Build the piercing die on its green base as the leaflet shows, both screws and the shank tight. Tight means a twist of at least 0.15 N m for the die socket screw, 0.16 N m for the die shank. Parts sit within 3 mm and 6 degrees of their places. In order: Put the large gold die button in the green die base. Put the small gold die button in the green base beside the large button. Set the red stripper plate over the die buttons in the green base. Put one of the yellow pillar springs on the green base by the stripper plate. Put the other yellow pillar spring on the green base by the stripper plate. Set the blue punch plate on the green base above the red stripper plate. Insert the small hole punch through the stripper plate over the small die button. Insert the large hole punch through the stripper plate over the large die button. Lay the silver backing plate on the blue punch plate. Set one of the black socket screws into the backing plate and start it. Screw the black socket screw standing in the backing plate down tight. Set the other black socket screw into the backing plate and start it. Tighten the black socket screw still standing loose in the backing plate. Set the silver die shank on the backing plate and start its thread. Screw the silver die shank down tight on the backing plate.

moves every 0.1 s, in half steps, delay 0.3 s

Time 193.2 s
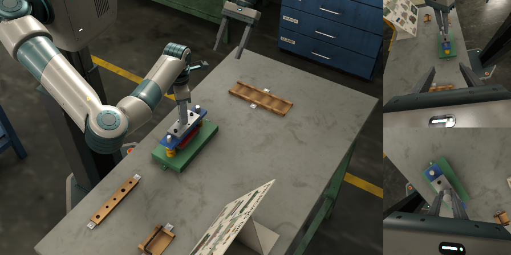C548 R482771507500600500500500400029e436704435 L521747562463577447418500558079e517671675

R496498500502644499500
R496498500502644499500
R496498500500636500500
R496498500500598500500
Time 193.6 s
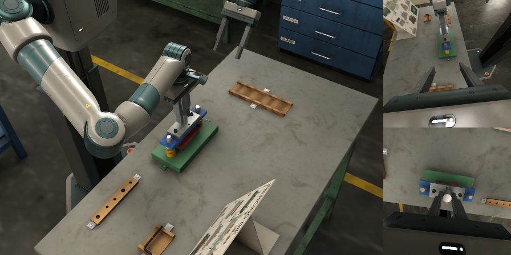C548 R481771507500600500428500431029e434712437 L521747562463577447418500558079e517671675

R496498500500554500510
R496498500500520500507
hold
hold
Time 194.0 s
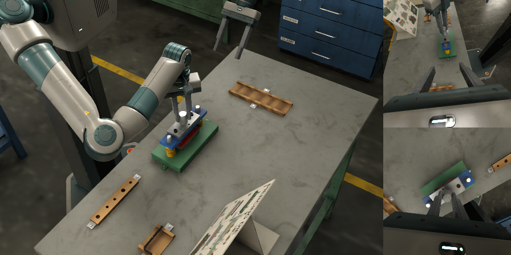C548 R481771507500600500401500485038e431719440 L520747562463577447418500558079e517671675

R498500501502494499500e505484492
R497498499502456499500e517448479
R497498499500412500500
R496496498500378500500
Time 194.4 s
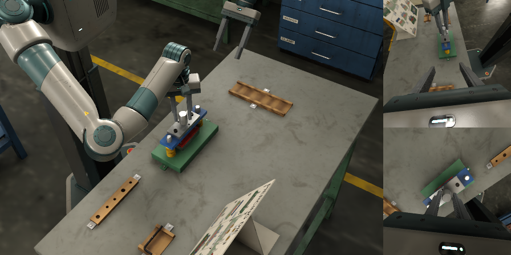C548 R481771508500600500401500486036e431719440 L520747562463577447418500558079e518671675

R497498499500364500500
R497498499500358500500e518444484
R497498499500358500500
R496498498500356500500
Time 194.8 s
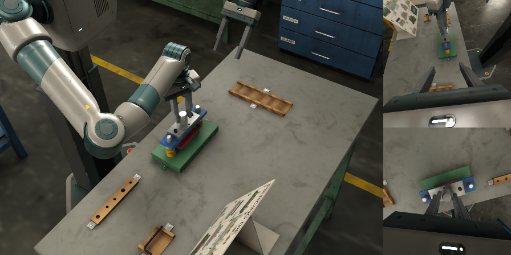C548 R481771508500600500424500435036e435709437 L520747562463577447418500558079e518671675

R497498499501358502500
R497498499503358501500
R497498499503358501500
R497498499502356499500
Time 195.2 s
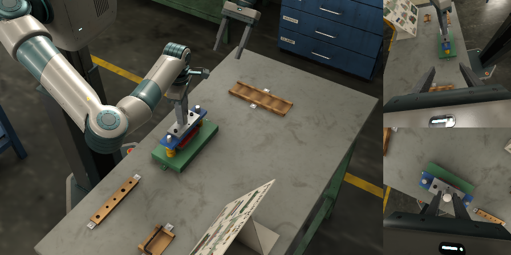C548 R481771507500600499494499400036e438700435 L520747562463577447418500558079e518671675

R497496499500356500500e517454496
R497498499500356500500
R497498499500358500500
R497498499500358500500
